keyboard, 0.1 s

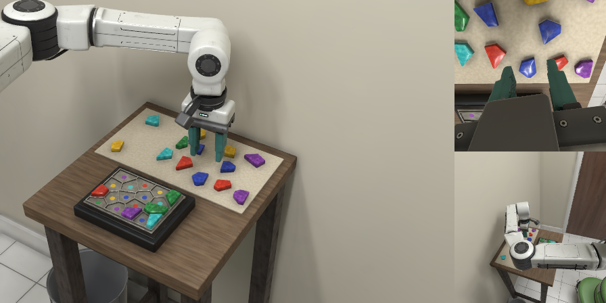R -10 765 946, 0 100 1, 95 0 -32, 44. Base. Camera 836, 3 63 78, 100 -4 0

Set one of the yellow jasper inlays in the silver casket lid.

> d10 f4 w17 q2
